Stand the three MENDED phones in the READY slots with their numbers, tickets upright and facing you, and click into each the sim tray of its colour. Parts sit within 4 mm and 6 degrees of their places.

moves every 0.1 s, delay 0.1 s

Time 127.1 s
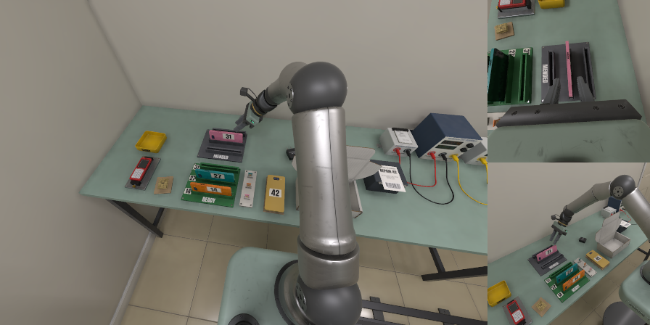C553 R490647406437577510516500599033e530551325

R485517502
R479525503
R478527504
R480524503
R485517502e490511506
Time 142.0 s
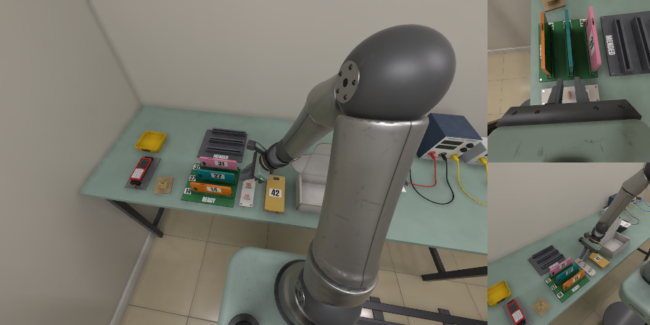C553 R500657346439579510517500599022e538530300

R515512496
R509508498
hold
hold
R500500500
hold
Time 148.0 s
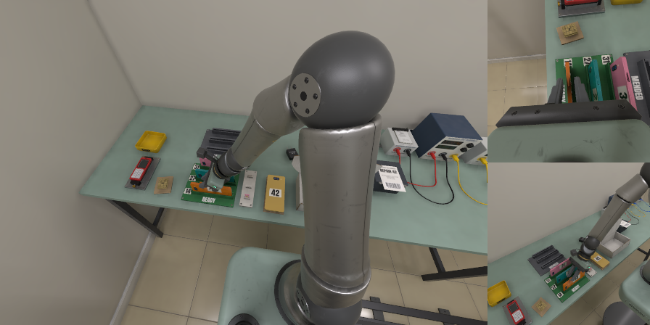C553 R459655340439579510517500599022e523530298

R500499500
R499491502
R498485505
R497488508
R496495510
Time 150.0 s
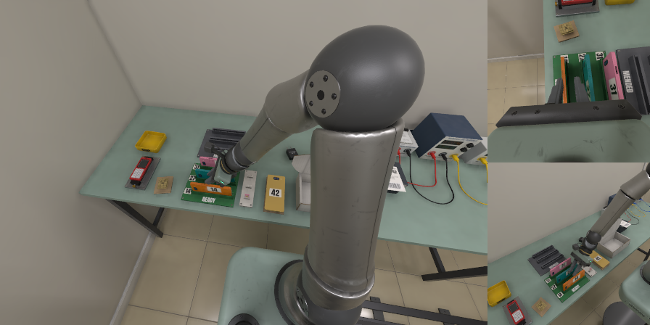C553 R470651341439579511517500599022e528527293

R547504489
R547507489
R543511490
R538516491
R531518493
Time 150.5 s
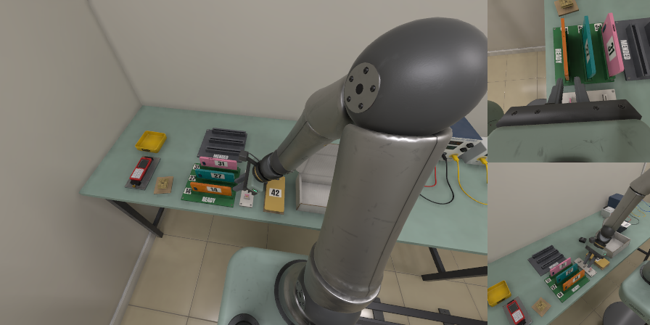C553 R495656335439579511517500599022e536527292

R523516495
R515512497
R509507499
R504503500
hold
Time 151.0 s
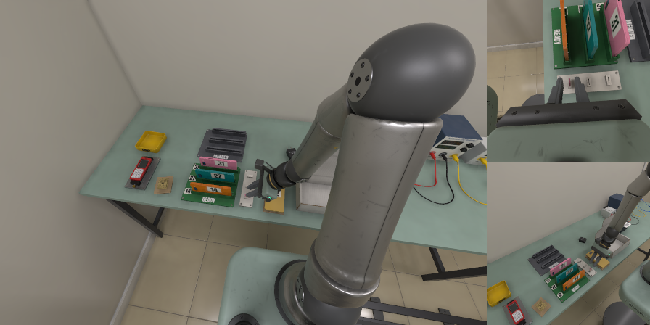C553 R502661333439579510517500599022e539529298

hold
R498506500
R496513501
R497516501
R499514500
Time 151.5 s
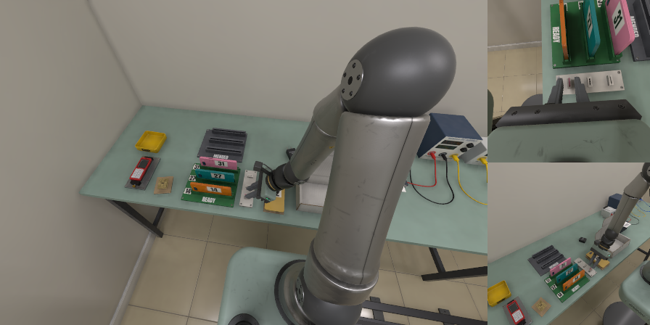C553 R501666333439579510517500599022e539532303

R500510500
R500506500
R500502500
hold
R500500500500500500478
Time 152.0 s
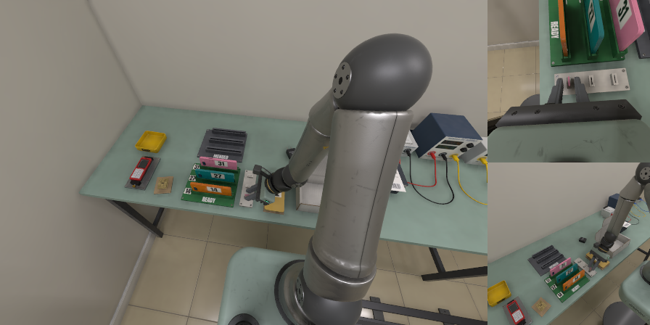C553 R501669333439579511517500599022e540534307

hold
hold
hold
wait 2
R500492500
R499483502
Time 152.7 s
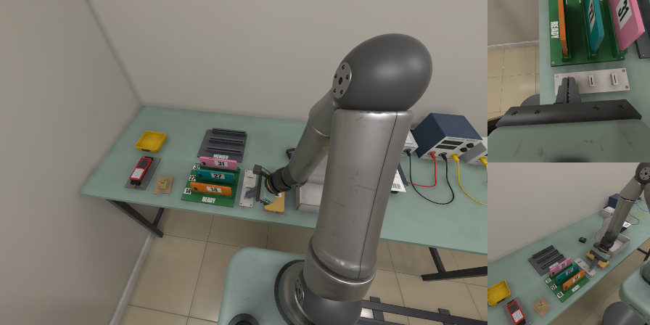C553 R501668333439579510517500599002e540533305

R497474510
R494469520
R490469531
R485473540
R478479541
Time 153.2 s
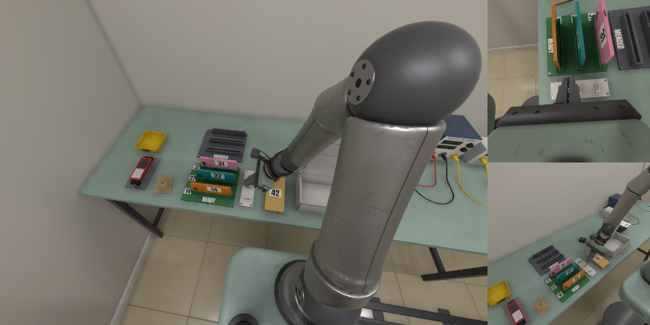C553 R498653344439579510516500599002e537528295

R471485539
R463493533
R459500527
R463502520
R470502515
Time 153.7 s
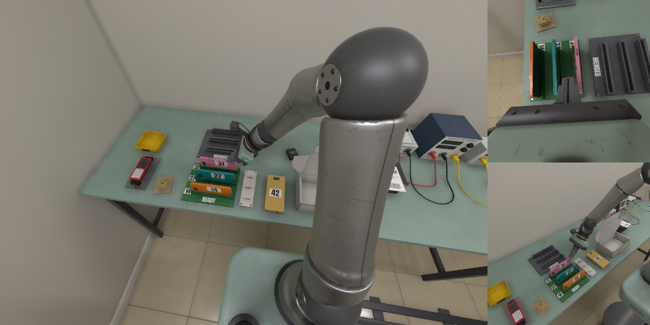C553 R480648363439579510516500599002e529532302

R480501510
R489501506
R495500503
hold
hold
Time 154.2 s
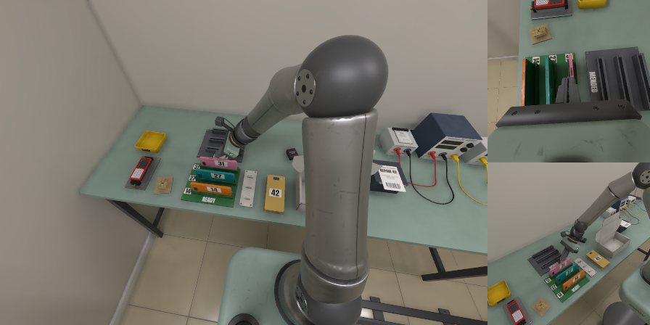C553 R471649367439579510517500599002e526534305

hold
R494500503
R488501505
R485502506
R486502506
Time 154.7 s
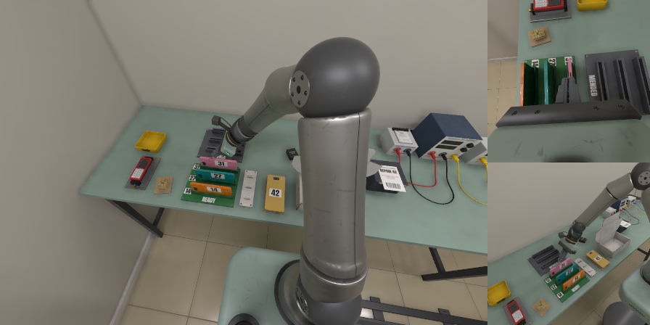C553 R467649369439579510517500599002e524535307

R491503504
R495504502
R498504501
R499504500
R500505500
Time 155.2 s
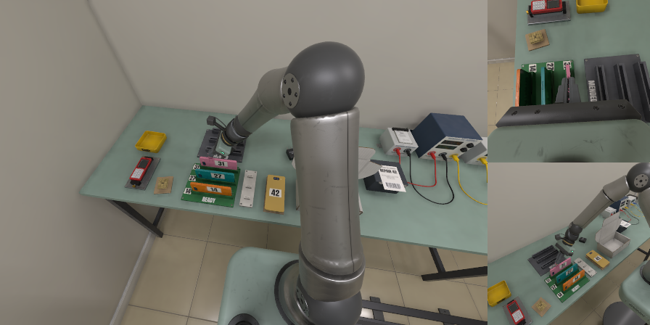C553 R464651370439579510517500599002e523537309

R500506500
hold
hold
hold
R500504500
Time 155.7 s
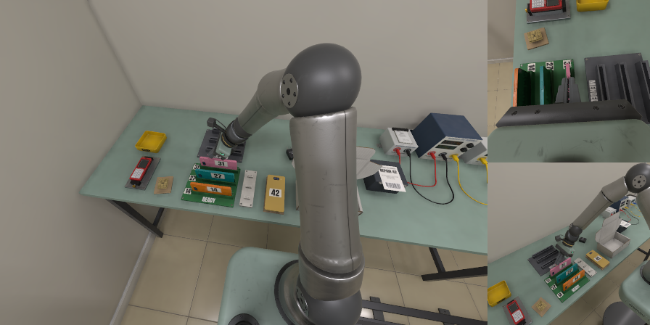C553 R464653370439579510517500599002e523538310

R500508500
R500507500
R501503500500500500520
hold
hold
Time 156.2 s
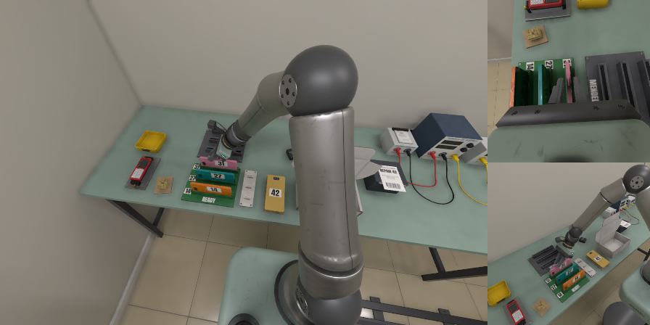C553 R465655370439579510516500599022e523539311

hold
R499499500
R499492502
R498485505
R496487508
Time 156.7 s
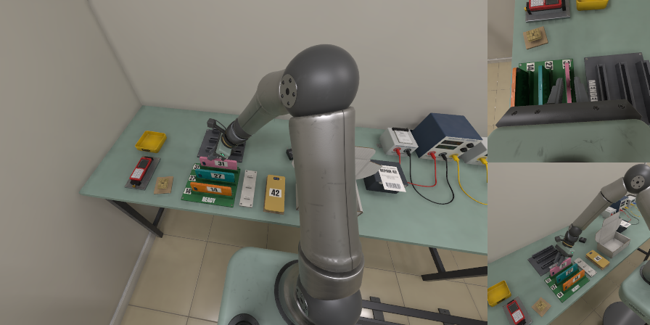C553 R464652371439579510516500599022e523538310

R495494510
R497504506
R500510502
R501512500e496506507
R500513500
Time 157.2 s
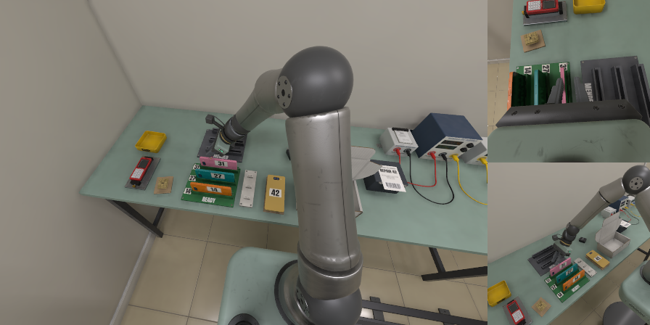C553 R463654374439579510516500599022e521540312

R500514500
R500513500
R500510500
hold
hold
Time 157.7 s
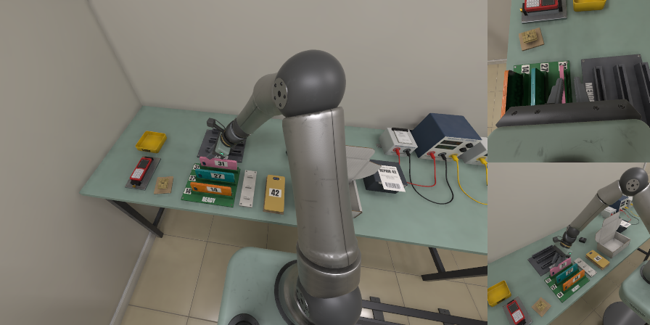C553 R463656375438578510516500599022e521542314

hold
R500501500
R502491498
R513482491500500500500
R525477484500500501540
R530477481501500501540
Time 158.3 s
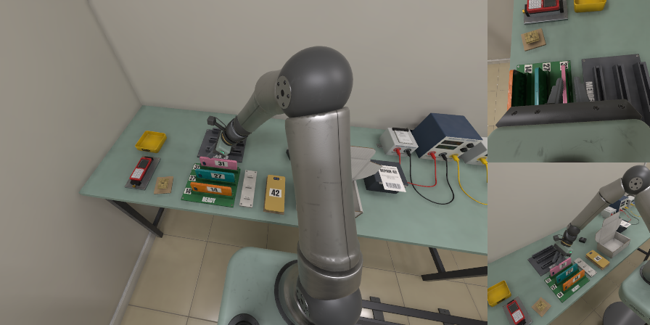C553 R467651371438578510517501599022e525536308

R529478480501500501540
R525481483500500501540
R520486487499499501540
R513491492
R508494496
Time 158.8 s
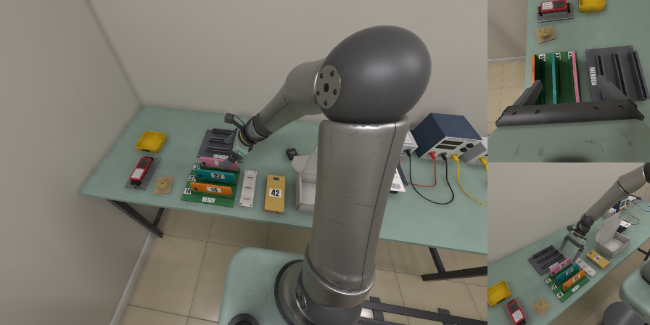C553 R481641362437577510516500599109e531528296

R504497498500500500500
hold
hold
hold
hold
